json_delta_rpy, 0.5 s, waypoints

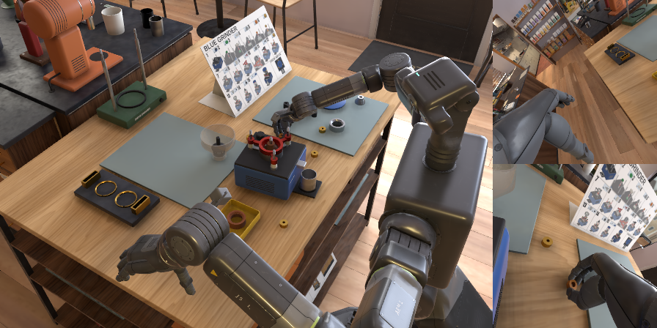R 537 -417 19, -1 0 -100, 83 -56 0, 12, tips 16 34 123, 24 61 125, 6 60 125, -10 43 56, -22 42 51. L 398 486 409, 0 0 -100, -100 0 0, 96, tips 15 12 123, 21 -106 124, 4 -106 125, -13 -107 122, -28 -104 102. Base. Camera 27 858 1142, 34 -65 -68, -90 -44 -2

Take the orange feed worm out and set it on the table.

{"right": {"position": {"x": -0.2, "y": 0.2, "z": -6.9}, "rotation": {"roll": -0.1, "pitch": -0.1, "yaw": 0.0}, "grip": 0.00, "thumb": {"thumb_x": 0.0, "thumb_y": 9.9, "thumb_z": -3.0}, "index": {"index_x": -1.0, "index_y": -6.6, "index_z": -2.7}, "middle": {"middle_x": 0.0, "middle_y": -4.2, "middle_z": -2.1}, "ring": {"ring_x": 0.3, "ring_y": -0.1, "ring_z": 0.0}, "little": {"little_x": 0.7, "little_y": -0.9, "little_z": 0.8}}, "left": {"position": {"x": -0.3, "y": 1.0, "z": -0.2}, "rotation": {"roll": -0.2, "pitch": 0.2, "yaw": 0.0}}, "base": {"forward": 0.0, "left": 0.1, "turn_left": 0.0}}
